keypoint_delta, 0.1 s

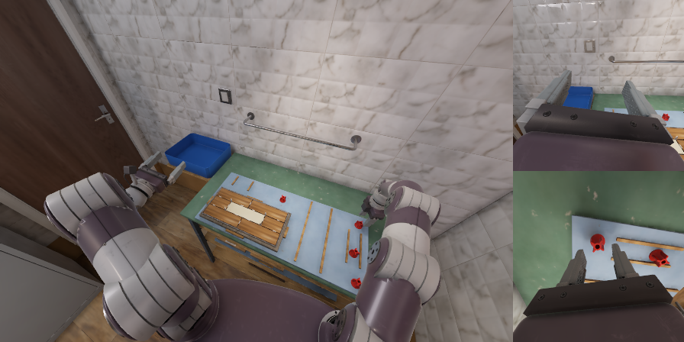R 521 739 427, 1 100 0, -10 0 -99, 48. L -327 425 491, 34 -7 94, 92 21 -32, 94. Base. Camera 826, 0 70 72, 100 0 0

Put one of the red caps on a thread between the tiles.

R497532502499500500502500500 L500500500500500500500500500 B500500500
